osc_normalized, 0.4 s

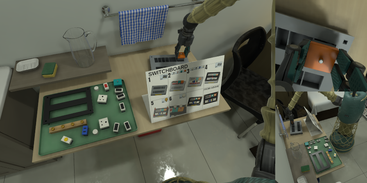R 565 -768 92, 0 1 -100, -80 -61 0, 50. Base. Camera 367 64 800, 31 -47 -82, -83 -55 0

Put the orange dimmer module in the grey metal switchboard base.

[-0.015, -0.003, -0.057, 0.001, 0.001, -0.014, 0.33, 0.000, 0.000, 0.000]
